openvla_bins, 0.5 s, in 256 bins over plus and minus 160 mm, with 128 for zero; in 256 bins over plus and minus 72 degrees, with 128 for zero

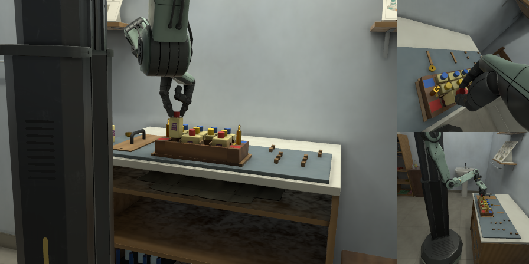R -67 -65 1214, -3 98 18, 94 -3 35, 6, tips 20 38 148, 21 72 150, 8 54 76, -13 51 68. Base. Camera 327, 3 -98 -19

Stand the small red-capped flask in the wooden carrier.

127 161 134 128 128 128 0 128 128 128 128 128 128 128 128 128 128 128 128 128 128 128
